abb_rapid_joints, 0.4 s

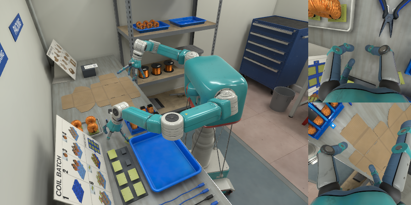R joints 89 61 -51 108 -93 95 -39, 502 -195 1007, 36 10 -93, 27 -96 0, 75, tips 0 -44 123, 96 0 108, 0 44 123, -96 0 108. L joints 87 42 -77 72 -98 62 -63, 653 156 833, 38 -17 -91, -39 -92 0, 39, tips 0 27 123, 26 0 123, 0 -26 123, -104 0 101. Torso joints 322. Base. Camera 510 957 1604, -11 -81 -58, -99 15 -2
T_ROB_R: MoveAbsJ [88.9,60.5,-50.7,108.5,-93.5,95.5,-38.9], vmax, fine, tool0;
T_ROB_R: g_MoveTo 75.4;
T_ROB_R: Set_thumb [0.0,-44.3,123.1];
T_ROB_R: Set_index [96.4,0.0,108.3];
T_ROB_R: Set_middle [0.0,44.5,123.1];
T_ROB_R: Set_ring [-96.2,0.0,108.4];
T_ROB_L: MoveAbsJ [87.2,42.3,-76.9,71.9,-98.4,62.5,-63.2], vmax, fine, tool0;
T_ROB_L: g_MoveTo 39.5;
T_ROB_L: Set_thumb [0.0,26.5,122.8];
T_ROB_L: Set_index [26.4,0.0,123.2];
T_ROB_L: Set_middle [0.0,-26.4,122.8];
T_ROB_L: Set_ring [-103.7,0.0,100.6];
Set_torso [321.8];
Set_base [0.0,0.0,0.0];

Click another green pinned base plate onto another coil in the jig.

T_ROB_R: g_MoveTo 75.8;
T_ROB_R: Set_thumb [0.0,-44.5,123.1];
T_ROB_R: Set_index [96.3,0.0,108.4];
T_ROB_R: Set_middle [0.0,44.4,123.2];
T_ROB_R: Set_ring [-95.8,0.0,107.7];
T_ROB_L: MoveAbsJ [87.7,37.7,-76.2,61.8,-96.6,62.0,-69.4], vmax, fine, tool0;
T_ROB_L: g_MoveTo 39.8;
T_ROB_L: Set_thumb [0.0,26.2,123.0];
T_ROB_L: Set_index [26.7,0.0,123.3];
T_ROB_L: Set_middle [0.0,-26.7,122.9];
T_ROB_L: Set_ring [-102.6,0.0,102.0];
